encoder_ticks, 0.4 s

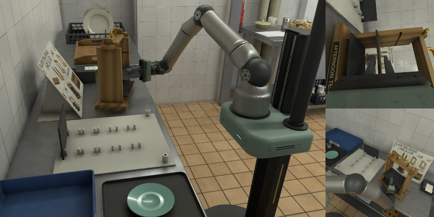R joints 76 59 13 91 86 79 -59, 474 -437 147, 94 33 -1, 1 0 100, 24. Torso joints 584. Base. Camera 671 949 650, -24 -86 -45, -97 25 2
2907,2722,2195,3088,3024,2949,1371,24,584,0,0,2048

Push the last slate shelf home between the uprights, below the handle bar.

2923,2656,2163,3170,2997,2929,1380,32,584,0,0,2048
